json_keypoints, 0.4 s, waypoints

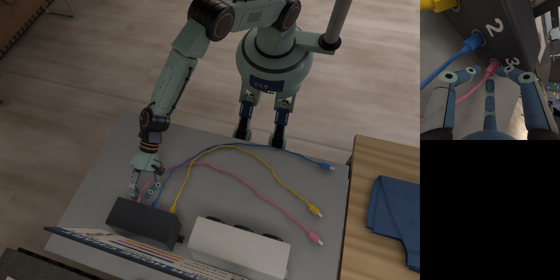R 692 -297 912, 76 -7 -64, 24 -89 38, 27, tips 0 -28 148, 19 11 146, -13 8 146. Base. Camera 966 104 1864, -48 -21 -85, -30 95 -7
{"arm": {"points": [600.9, -289.0, 988.8, 686.7, -276.5, 902.7, 698.1, -318.0, 920.6], "thumb": [0.0, -27.5, 147.7], "index": [18.6, 10.6, 146.2], "middle": [-13.0, 7.5, 146.4]}, "base": [0.0, 0.0, 0.000]}

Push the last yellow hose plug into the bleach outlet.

{"arm": {"points": [600.6, -289.2, 989.0, 687.3, -279.9, 904.3, 696.9, -314.8, 919.3], "thumb": [0.0, -16.0, 146.4], "index": [18.8, 9.7, 146.1], "middle": [-13.3, 7.7, 146.4]}}
